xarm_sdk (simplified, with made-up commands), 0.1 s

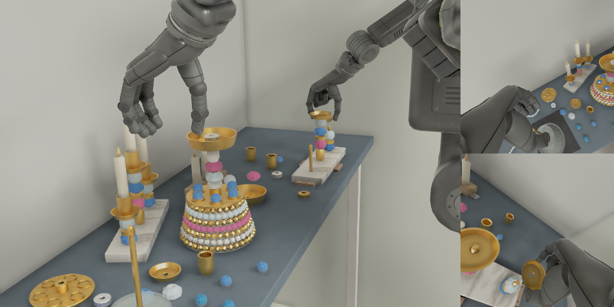R 362 -452 118, 0 0 -100, 99 -11 0, 35, tips 15 12 124, 15 78 125, 7 45 63, -10 43 56, -22 41 51. L 327 433 337, 0 -20 -98, -100 0 -1, 47, tips 15 -16 124, 21 -78 126, 4 -78 125, -12 -78 122, -27 -80 109. Base. Camera -25 1019 518, 40 -86 -32, -91 -41 -5
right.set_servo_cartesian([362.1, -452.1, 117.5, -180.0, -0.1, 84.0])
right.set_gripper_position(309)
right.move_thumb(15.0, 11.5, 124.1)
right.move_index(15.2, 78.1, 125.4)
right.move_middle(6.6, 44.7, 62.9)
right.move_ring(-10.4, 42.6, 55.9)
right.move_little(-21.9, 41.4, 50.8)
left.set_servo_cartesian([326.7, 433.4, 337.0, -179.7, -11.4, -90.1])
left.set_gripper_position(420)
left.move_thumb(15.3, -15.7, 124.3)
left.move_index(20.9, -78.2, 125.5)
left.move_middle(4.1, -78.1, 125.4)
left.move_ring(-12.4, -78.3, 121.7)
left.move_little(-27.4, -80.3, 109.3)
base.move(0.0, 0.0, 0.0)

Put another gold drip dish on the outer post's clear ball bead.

right.set_servo_cartesian([363.0, -452.4, 117.3, -180.0, 0.0, 83.9])
right.set_gripper_position(176)
right.move_thumb(14.9, 21.9, 123.3)
right.move_index(16.0, 68.1, 124.4)
right.move_middle(6.6, 44.8, 62.8)
right.move_ring(-10.6, 42.6, 56.1)
right.move_little(-21.1, 40.5, 51.5)
left.set_servo_cartesian([326.8, 433.1, 337.1, -179.7, -11.4, -90.1])
left.set_gripper_position(422)
left.move_thumb(15.4, -15.5, 124.3)
left.move_index(20.9, -78.4, 125.6)
left.move_middle(4.1, -78.2, 125.3)
left.move_ring(-12.4, -78.1, 121.7)
left.move_little(-27.4, -80.1, 109.3)
base.move(-0.1, -0.1, 0.0)
